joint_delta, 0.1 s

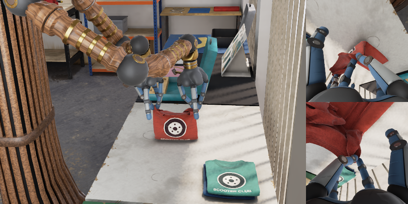R joints 14 58 -86 87 50 -89 68, 665 86 188, 13 0 -99, 99 5 13, 0, tips 0 -9 180, 115 0 177, 0 9 183, -116 0 177. L joints 56 39 -107 128 29 -105 65, 479 75 189, 19 0 -98, -98 5 -19, 0, tips 0 7 182, 115 0 177, -1 -11 183, -116 0 177. Torso joints 539. Base. Camera 716 -1584 911, -13 91 -39, 99 13 -3

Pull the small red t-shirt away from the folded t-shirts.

R465513505484505503509500t500535474i501500500m499448456r499500499 L542522485523514506479500t500462472i501500500m501552457r500500500 B500500500
